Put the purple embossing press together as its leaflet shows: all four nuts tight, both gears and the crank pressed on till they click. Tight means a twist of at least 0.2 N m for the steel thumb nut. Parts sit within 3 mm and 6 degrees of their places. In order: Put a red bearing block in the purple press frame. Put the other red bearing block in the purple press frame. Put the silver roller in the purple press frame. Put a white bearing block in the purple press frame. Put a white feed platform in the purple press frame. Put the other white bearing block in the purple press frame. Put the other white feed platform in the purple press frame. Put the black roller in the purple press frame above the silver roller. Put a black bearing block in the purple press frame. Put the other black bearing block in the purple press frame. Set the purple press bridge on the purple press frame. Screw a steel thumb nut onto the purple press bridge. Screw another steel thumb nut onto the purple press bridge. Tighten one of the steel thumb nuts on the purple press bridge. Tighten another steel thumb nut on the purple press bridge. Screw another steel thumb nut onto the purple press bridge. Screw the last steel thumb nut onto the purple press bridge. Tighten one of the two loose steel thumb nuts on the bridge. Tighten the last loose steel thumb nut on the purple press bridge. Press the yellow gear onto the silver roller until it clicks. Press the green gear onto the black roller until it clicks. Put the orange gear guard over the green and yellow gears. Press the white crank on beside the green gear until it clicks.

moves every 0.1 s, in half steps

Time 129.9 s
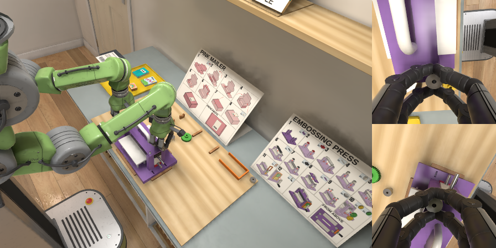C548 R497684390500600500443500418000t519498645i518504646m482504646r482497645e438631342 L457684419500600500411500454000t519503645i518494646m482495645r482504646e381631411

R498498499500608500500 L498498499500610500500
R496498499500610500500m500456461 L498498499500610500500
R496498499500608500500i500456462 L496498499500610500500
R498498499500608500500t499527480 L496498499500610500500
R496498499499610502500i500456461 L498498499500610500500
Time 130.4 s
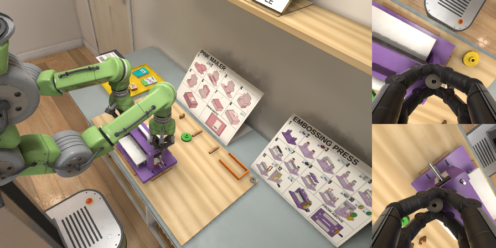C548 R497684390500600500400500504000t520500643i518505647m482504647r482498644e438636342 L457684419500600500415500552000t519503645i518494646m482495645r482504646e381635411

R496498499499610502500 L496498499500610500500
R496498499500608500500 L496498499500610500500
R496498499500608500500i500455460 L496498499500610500500
R496498499500610500500 L498498499500610500500
R498498499500610500500 L496498499502610501500
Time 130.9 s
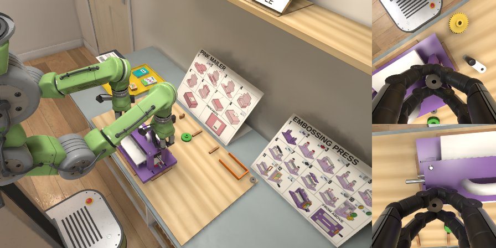C548 R497684390500600500450500587000t520500643i518507647m482506647r482498644e439640343 L457684419500600500499500600000t519503645i518494646m482495645r482504646e382638412

R497498501500608500500m500453459r500540466 L496498499500610500500
R497498501500608500500m500455460 L498498499500610500500
R498498499500610500500 L497498501500610500500
R498498499500610500500 L498498499500610500500
R497498501500608500500i500453459 L498498499500610500500
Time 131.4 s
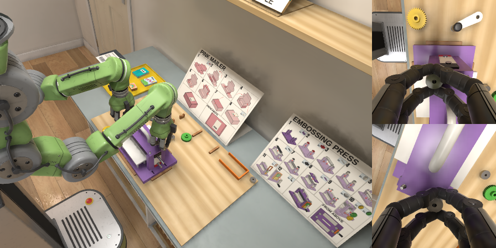C548 R497684390500600500547500588000t520500643i518507648m482506647r482499644e440644344 L457684419500600500585500553000t519503645i518494646m482495645r482504646e383642412

R497498501500608500500 L498498499501612498500
R498498499500610500500m500453459e504502501 L498498499500610500500e506520500
R498500499500610500500 L498498499500610500500
R496498499500602500500 L498496499500602500500
R496498499500564500500m500452458 L498496499500564500500
